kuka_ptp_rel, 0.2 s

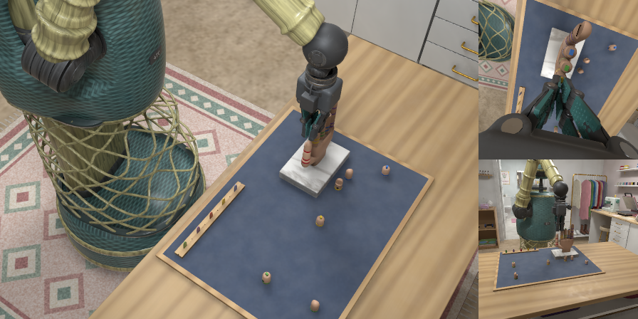R joints 159 -10 1 105 10 -53 99, 698 -140 197, 1 -1 -100, 98 -17 1, 5. Torso joints 467. Camera 912 -982 1168, -26 56 -79, 90 43 1

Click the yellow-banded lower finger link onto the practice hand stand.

PTP_REL {A1 -0.20, A2 0.00, A3 -0.04, A4 -0.11, A5 0.00, A6 0.07, A7 -0.02}
GRIP(0.5)
